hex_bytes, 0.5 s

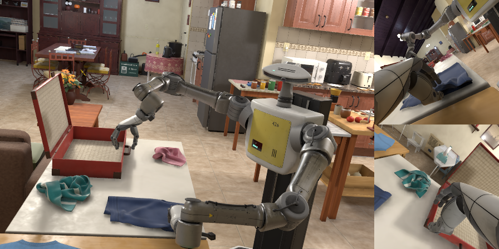R -213 580 1493, 0 100 0, -99 0 -11, 52, tips 13 17 134, 25 85 135, 6 85 135, -11 85 131. L 47 730 1142, -12 82 56, 18 57 -80, 20, tips 16 -32 134, 25 -68 135, 7 -69 135, -11 -69 132. Base. Camera 762, 3 29 96, 99 -11 0

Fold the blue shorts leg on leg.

9428338348008008008088008008008008008008008008008008008007B688666C71D799765BD77F982C7FF8007C98008017CB8008007CB800800800800
